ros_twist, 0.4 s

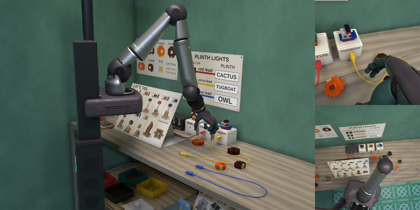R 460 -68 107, -6 40 -92, 93 -31 -19, 65, tips 15 8 125, 23 89 126, 6 86 125, -10 40 66, -21 39 60. Base. Camera -212 -1426 602, 29 93 -24, 95 -30 0

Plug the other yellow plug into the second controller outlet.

twist: {linear: {x: -0.058, y: -0.020, z: 0.000}, angular: {x: -0.17, y: -0.07, z: 0.66}}
gripper: {position: 0.047}
thumb: {thumb_x: 0.000, thumb_y: 0.004, thumb_z: 0.000}
index: {index_x: 0.000, index_y: -0.012, index_z: 0.000}
middle: {middle_x: 0.000, middle_y: -0.013, middle_z: 0.000}
ring: {ring_x: 0.000, ring_y: 0.000, ring_z: 0.000}
little: {little_x: 0.000, little_y: 0.000, little_z: 0.000}
cmd_vel: {linear: {x: 0.000, y: 0.000}, angular: {z: 0.000}}
